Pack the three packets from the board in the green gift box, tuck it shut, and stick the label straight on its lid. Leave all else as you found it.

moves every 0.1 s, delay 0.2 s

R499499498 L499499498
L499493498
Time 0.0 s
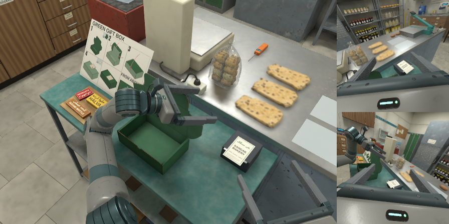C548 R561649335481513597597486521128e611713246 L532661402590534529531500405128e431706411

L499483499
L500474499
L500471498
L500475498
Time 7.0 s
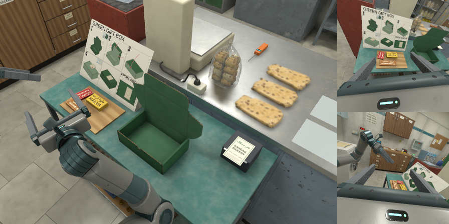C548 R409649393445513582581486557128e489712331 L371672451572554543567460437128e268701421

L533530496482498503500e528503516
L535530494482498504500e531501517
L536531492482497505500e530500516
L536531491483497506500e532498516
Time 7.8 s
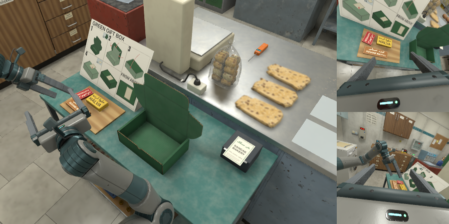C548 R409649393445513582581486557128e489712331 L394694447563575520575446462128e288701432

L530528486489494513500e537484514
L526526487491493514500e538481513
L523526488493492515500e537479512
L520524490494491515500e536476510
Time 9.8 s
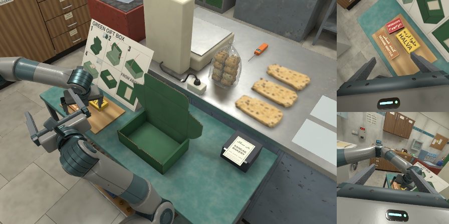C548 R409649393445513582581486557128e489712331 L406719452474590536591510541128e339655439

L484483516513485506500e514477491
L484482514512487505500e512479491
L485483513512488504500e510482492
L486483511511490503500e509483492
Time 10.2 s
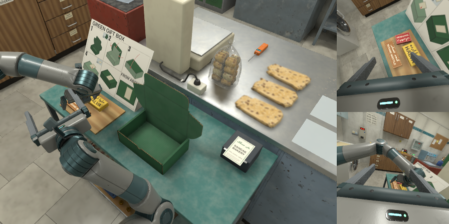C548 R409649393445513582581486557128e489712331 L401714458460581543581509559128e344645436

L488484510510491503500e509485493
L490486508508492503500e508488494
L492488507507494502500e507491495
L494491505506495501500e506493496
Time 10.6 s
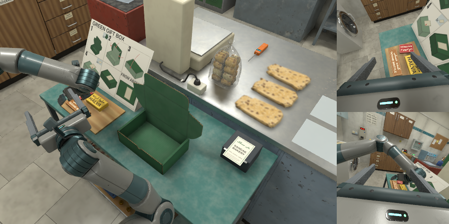C548 R409649393445513582581486557128e489712331 L396709462452574547573504569128e346639433

L495493503504497501500
hold
hold
hold
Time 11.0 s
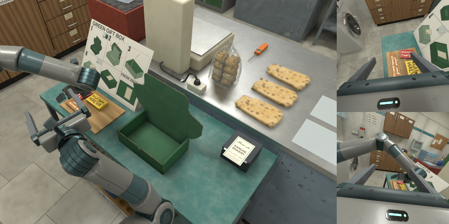C548 R409649393445513582581486557128e489712331 L394706464448570549569500573128e347636431

L499512499
L499527499
L498545500500499500500
L498553501500499500495
L498551500
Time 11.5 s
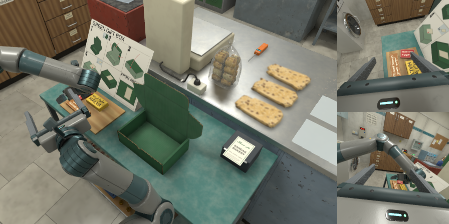C548 R409649393445513582581486557128e489712331 L394709464447570549568500573128e348638432

L499542499e508524506
L499526498e506514503
L498518498499501500460
L497517499496501501460
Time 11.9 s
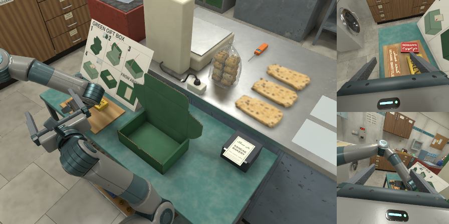C548 R409649393445513582581486557128e489712331 L394725465447569549568499574123e350646435

L496516500495500502466
L495515498493500503500
hold
hold
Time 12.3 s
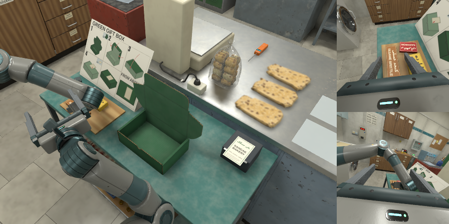C548 R409649392445513582581486557128e489713331 L395726465450568553568493573068e351646435

L499498499
L499498497499500500479
hold
hold
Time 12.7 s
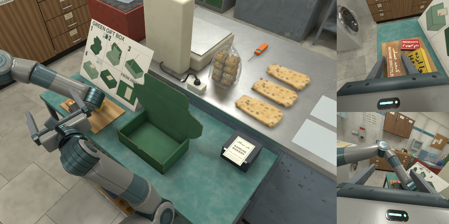C548 R409649393445513582581486557128e489712331 L393730465447569549568500573059e351649435

hold
hold
L500498499500500500490
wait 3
R510499490 L501485499500503500500
R522499480 L503471498500506500500
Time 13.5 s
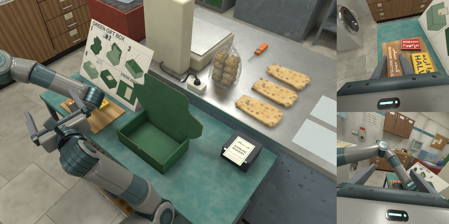C548 R409649393445513582581486557128e489712331 L393730465447570549568500573044e351648435

R536499468 L515460493500512500500
R544499460 L528460485501516501500
R549499457 L544469477501521501500
R551500457 L553478472501523501500e529483486
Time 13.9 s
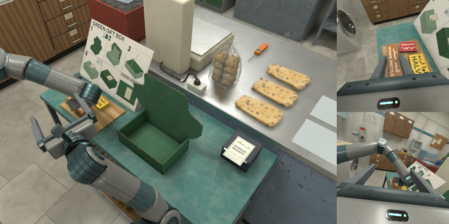C548 R417649386445513582581486557128e494713326 L396721464452570553574500567044e349644434

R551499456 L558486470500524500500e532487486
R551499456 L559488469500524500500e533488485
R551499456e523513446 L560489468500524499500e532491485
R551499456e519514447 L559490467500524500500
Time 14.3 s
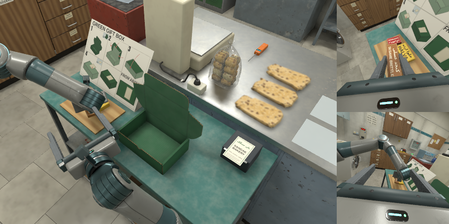C548 R434649372445513582581486557128e506715309 L413714455467569564589500545044e356638430

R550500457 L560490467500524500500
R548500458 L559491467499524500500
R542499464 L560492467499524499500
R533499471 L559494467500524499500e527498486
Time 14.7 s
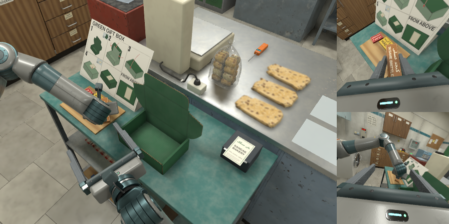C548 R451649357445513582581486557128e513719291 L434711444486569571598501519044e367634424

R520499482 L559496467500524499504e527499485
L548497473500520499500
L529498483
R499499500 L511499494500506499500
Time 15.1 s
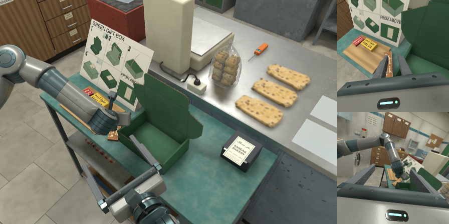C548 R462649347445513582581486557128e515722278 L454709432506569572600501491038e376633419

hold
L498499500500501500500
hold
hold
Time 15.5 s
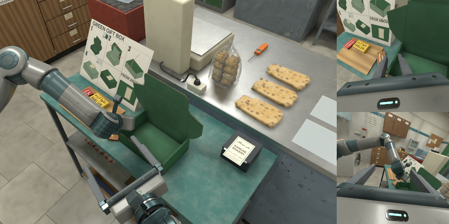C548 R462649347445513582581486557128e516722277 L459709429512569571599500483038e379633417

L492499505496499501500
L485499511491498503505
L477501518486496504500
L473504521484496505508
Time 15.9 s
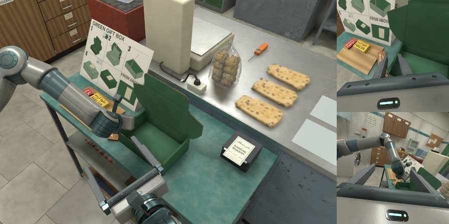C548 R463649347445513582581486557128e516722277 L458709430511571570599501483038e379633417

L471510522482496506500
L472515521482496506512
L475517519484496505500
L480517515488496504500
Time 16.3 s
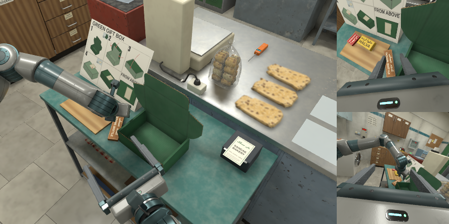C548 R462649347445513582581486557128e516722277 L450711437503583555599505488062e369635424

L487511509493498503500
L493505504
hold
hold
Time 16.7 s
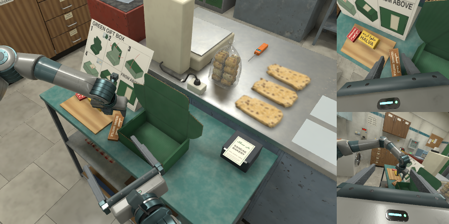C548 R462649347445513582581486557128e516722277 L444716442497590543599508490063e364641428

hold
hold
hold
L498499500
L498499501
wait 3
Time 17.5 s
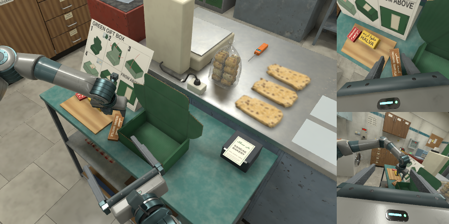C548 R462649347445513582581486557128e516722277 L444716442497590543599508490063e363641429

L499508501
L499518502
L499528503e504514504
L499532503499500499500
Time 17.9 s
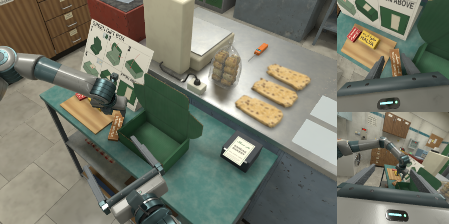C548 R462649347445513582581486557128e516722277 L444718443497590543599508490063e363641429

L500530502
L499526501
L499516500
hold
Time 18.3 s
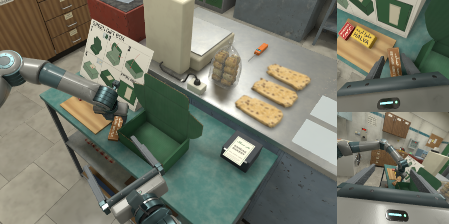C548 R462649347445513582581486557128e516722277 L444728444497590543599508490063e364646430

hold
L499499499500500500496
hold
L499500500500500500479
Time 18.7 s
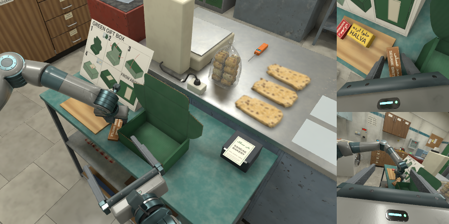C548 R462649347445513582581486557128e516722277 L444731444497590543599508490063e364649431

L499500500
hold
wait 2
L499500500501500500490
hold
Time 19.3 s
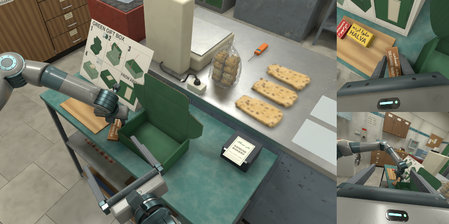C548 R462649347445513582581486557128e516722277 L444731444497590542599508490044e364649431

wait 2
L497486501
L496470503
L496450503500501500500
L501441500499503500500
L518447490499507499500e507475487
L537460479498512499500
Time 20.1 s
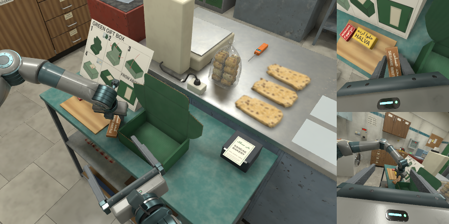C548 R462649347445513582581486557128e516722277 L443724445497590543599508490044e363645430

L553475470498516499500
L560484466498518498500
L562491464498518498500
L561494463498518497500
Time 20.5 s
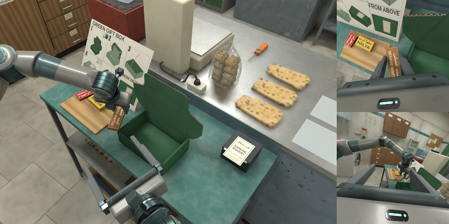C548 R462649347445513582581486557128e516722277 L453709439503591541597507478044e367638426

L561498463498518497500
L561502463497518497500
L561505464497518498500
L560507465498518498500e544515473
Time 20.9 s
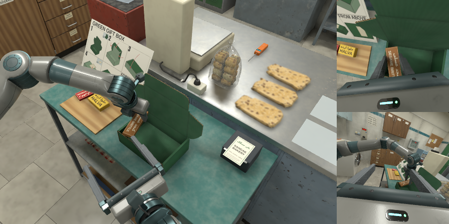C548 R462649347445513582581486557128e516722277 L474707427512592537591504458044e382639418

L552507469498516498500
L542505474499513497500
L525503484499508498500
hold
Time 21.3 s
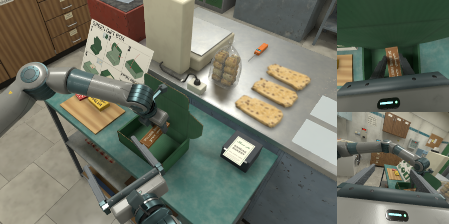C548 R462649347445513582581486557128e516722277 L494709414520593530580502440044e396644409

hold
hold
hold
hold
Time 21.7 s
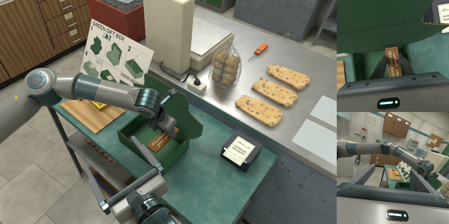C548 R462649347445513582581486557128e516722277 L501710410524593528576500435044e401646406

L499508499
L499518499
L499532499
L499539500500500499500
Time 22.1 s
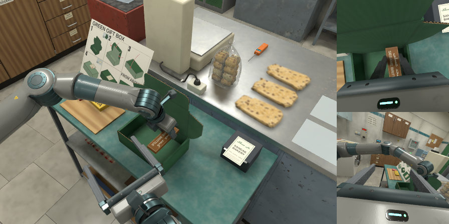C548 R462649347445513582581486557128e516722277 L501711410524593528576500435044e401646407

L498540500
L498537500
L498530499
L499523499
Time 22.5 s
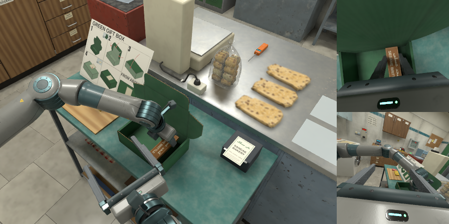C548 R462649347445513582581486557128e516722277 L501724410524593528576500435044e401653408

L499513499
L498506499500500500511
hold
hold
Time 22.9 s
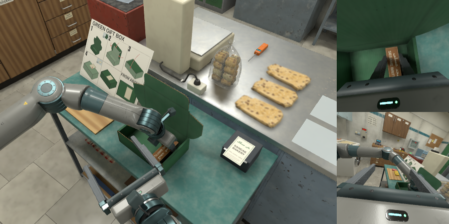C548 R462649347445513582581486557128e516722277 L501732410525593528576500435044e402657409

L499499500
hold
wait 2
L497485499
L495469498500501500500
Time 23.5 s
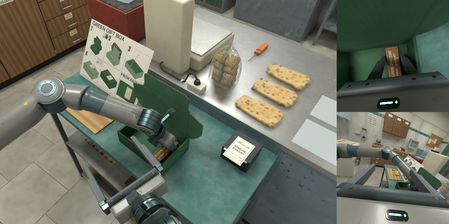C548 R462649347445513582581486557128e516722277 L501733410524593528576500435055e402658409

L491451499500502499500
L486445501500505498500
L476453511500511496500
L467469522500517494503
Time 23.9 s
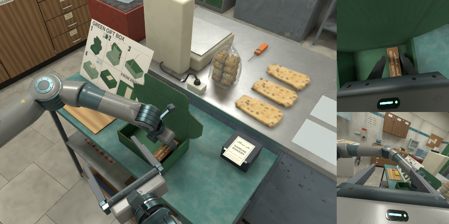C548 R462649347445513582581486557128e516722277 L500725410525593528575500434055e400653410

L461484530500521493500
L460492533500523493503e435507542
L459495532500523493500
L459496531500523492500
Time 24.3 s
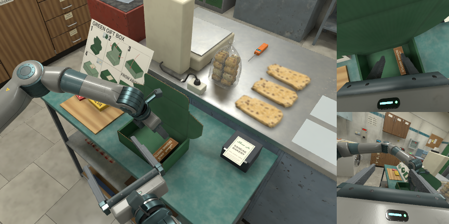C548 R462649347445513582581486557128e516722277 L491712416535591523563496423058e385648420

L459496531500523492500
L458497532500523492505
L458498532500523492500
L458498531500523492503
